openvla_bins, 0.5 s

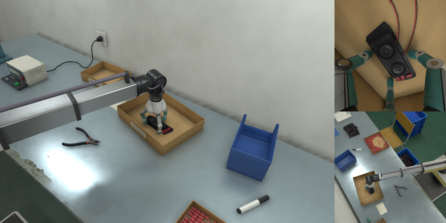R -54 59 1166, -3 78 63, 97 16 -16, 91, tips 0 -53 146, 46 27 147, -47 27 147. Camera 1546, 3 -78 -62

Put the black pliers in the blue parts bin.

129 106 111 128 128 128 162 128 128 128 128 128 128 128 128 128
